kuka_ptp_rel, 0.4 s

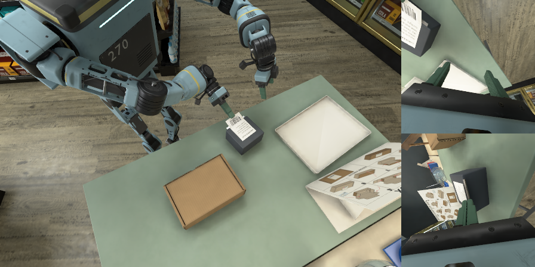R joints 77 -16 -119 69 -158 92 35, 484 83 874, 83 -25 -49, -47 16 -87, 0. L joints 72 36 -67 85 -124 84 51, 563 240 938, 26 4 -97, -13 99 1, 80. Torso joints 511. Base. Camera 714 -398 1703, -31 36 -88, 83 56 -7

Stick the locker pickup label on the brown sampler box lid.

R: PTP_REL {A1 1.52, A2 0.55, A3 0.94, A4 3.08, A5 0.70, A6 1.97, A7 0.01}
R: GRIP(0.0)
L: PTP_REL {A1 -0.03, A2 0.20, A3 0.02, A4 0.50, A5 -0.04, A6 0.12, A7 0.26}
